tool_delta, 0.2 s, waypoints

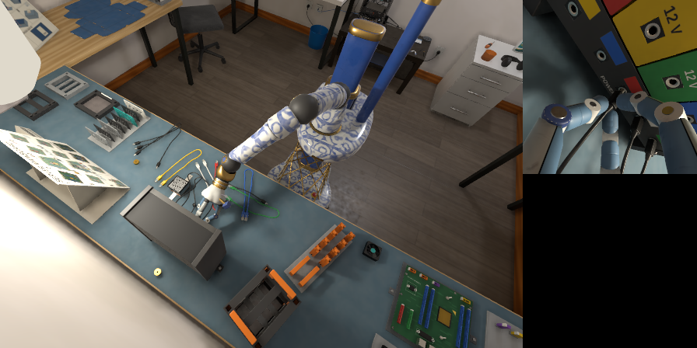R -172 889 328, -43 54 -72, -88 -42 22, 10, tips 0 -11 147, 14 9 146, -10 6 147. Base. Camera 953, 6 85 52, 100 -7 0

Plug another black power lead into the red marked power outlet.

R501500501500500500494t500518490i478487487m523487484 B500500500
